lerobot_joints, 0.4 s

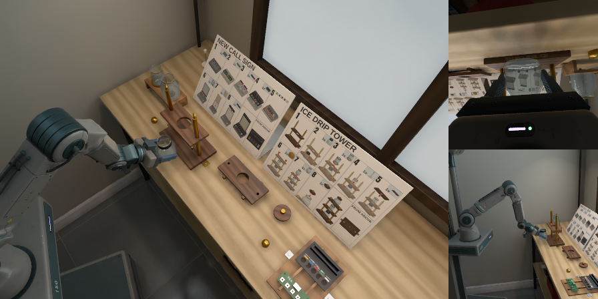R joints -19 54 18 115 -154 49 -22, 596 299 62, 79 23 -57, -29 96 0, 74. Torso joints 569. Base. Camera 561 -397 1095, 19 50 -84, 93 -37 -1
{"j1.pos": -19.3, "j2.pos": 54.1, "j3.pos": 17.9, "j4.pos": 115.3, "j5.pos": -154.3, "j6.pos": 49.0, "j7.pos": -22.2, "grip.pos": 68, "t1.pos": 568.7, "forward.pos": 0.0, "left.pos": 0.0, "turn_left.pos": 0.0}

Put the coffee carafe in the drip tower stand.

{"j1.pos": -19.9, "j2.pos": 54.8, "j3.pos": 18.1, "j4.pos": 114.3, "j5.pos": -154.9, "j6.pos": 48.5, "j7.pos": -22.5, "grip.pos": 62, "t1.pos": 568.8, "forward.pos": 0.0, "left.pos": 0.0, "turn_left.pos": 0.0}
